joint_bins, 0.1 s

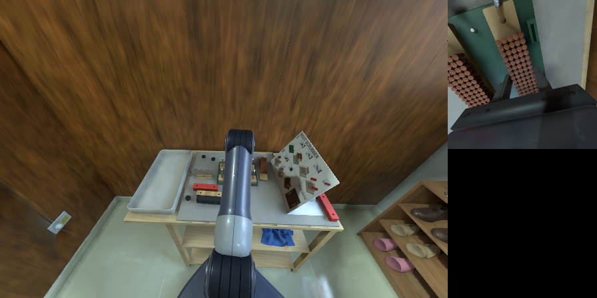R joints 54 65 53 1 51 86, 441 -519 861, 12 -15 -98, 63 -75 19, 47. Torso joints 527. Base. Camera 0 88 1566, 54 -58 -61, -73 -68 0

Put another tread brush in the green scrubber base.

128 128 128 128 129 128 135 128 128 128 128
